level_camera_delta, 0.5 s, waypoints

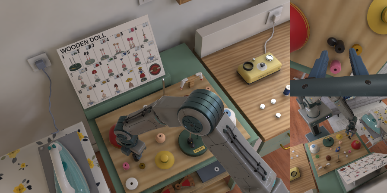R -157 1131 493, 1 100 0, 83 0 -56, 39. Camera 1201, -8 82 56, 100 10 0

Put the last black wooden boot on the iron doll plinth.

R503526499
